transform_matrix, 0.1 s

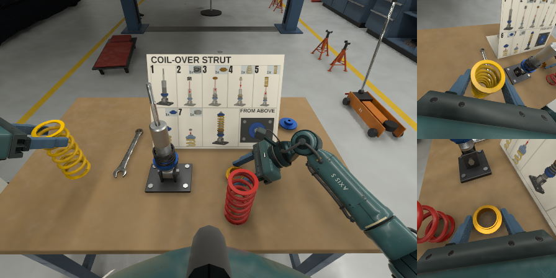R 467 -86 21, 6 74 -68, 100 -7 1, 63. L 441 356 200, 66 -39 -65, -51 -86 0, 64. Base. Head 0 45. Camera 111 0 521, 71 0 -71, 0 -100 0
right matrix: 0.038 0.998 0.057 0.467 0.674 -0.068 0.735 -0.086 0.738 0.011 -0.675 0.021; gripper: 0.063
left matrix: 0.560 -0.507 0.655 0.441 -0.330 -0.862 -0.385 0.356 0.760 0.000 -0.650 0.200; gripper: 0.064
base: 0.000 0.000 0.000
head: 0.002 0.785

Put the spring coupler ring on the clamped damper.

right matrix: 0.037 0.998 0.058 0.468 0.674 -0.068 0.735 -0.086 0.738 0.012 -0.675 0.049; gripper: 0.053
left matrix: 0.558 -0.507 0.657 0.440 -0.329 -0.862 -0.386 0.356 0.762 -0.001 -0.648 0.202; gripper: 0.054
